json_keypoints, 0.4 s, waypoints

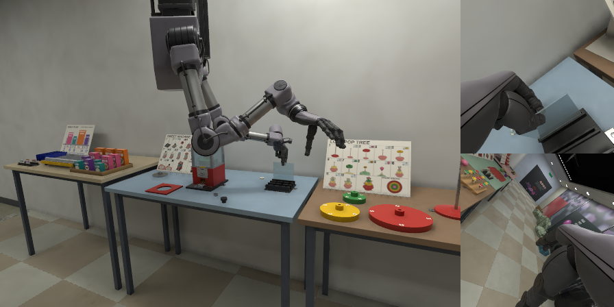R 480 -354 354, 5 -38 -92, 70 -64 30, 96, tips 15 -12 123, 26 105 124, 5 106 125, -16 106 122, -40 102 103. L 525 374 132, -2 -4 -100, -50 -86 4, 0, tips 15 -40 124, 21 -52 126, 5 -53 124, -11 -40 63, -27 -37 56. Base. Camera 139 -1209 524, 4 98 -20, 100 -5 -4
{"right": {"points": [474.0, -307.4, 464.4, 439.0, -316.2, 336.1, 520.3, -390.9, 371.4], "thumb": [15.0, -12.1, 123.1], "index": [25.9, 105.4, 124.4], "middle": [5.0, 106.3, 125.3], "ring": [-16.1, 106.2, 121.7], "little": [-39.7, 102.0, 103.2]}, "left": {"points": [527.6, 378.2, 251.5, 520.3, 365.2, 132.1, 530.3, 382.5, 131.2], "thumb": [14.7, -39.8, 123.8], "index": [20.8, -52.2, 125.6], "middle": [5.0, -52.6, 124.2], "ring": [-11.4, -40.1, 62.5], "little": [-27.1, -37.4, 56.2]}, "base": [0.0, 0.0, 0.000]}

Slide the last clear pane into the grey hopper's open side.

{"right": {"points": [474.1, -307.3, 464.4, 439.0, -316.2, 336.1, 520.4, -390.9, 371.5], "thumb": [15.0, -12.0, 123.1]}, "left": {"points": [484.6, 365.3, 347.4, 479.3, 356.2, 227.4, 490.7, 372.6, 227.3], "thumb": [17.8, -61.6, 114.4], "index": [19.9, -38.2, 120.6], "middle": [5.0, -44.1, 120.0], "ring": [-11.4, -40.3, 58.3], "little": [-27.1, -37.7, 53.5]}, "base": [-0.2, 0.0, 0.000]}
